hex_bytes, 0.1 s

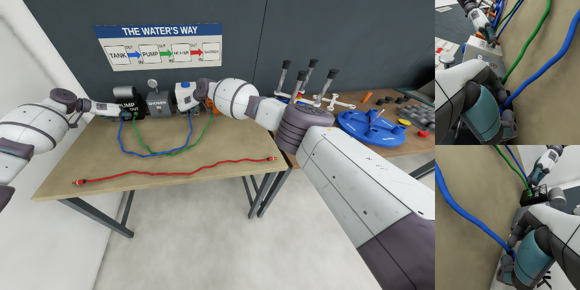R -173 492 745, -7 82 57, -99 1 -13, 9, tips 27 36 134, 26 77 135, 9 55 81. L -537 494 691, 1 82 57, -98 13 -17, 8, tips 26 -37 133, 27 -76 134, 9 -55 81. Base. Camera 534, 0 72 70, 100 0 0

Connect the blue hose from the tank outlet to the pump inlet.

8088047F4800800800F617FA7F680D8008008008008008008127FA7F4800800800FFF81677D7A981C8737AB8017FD7DF800800800
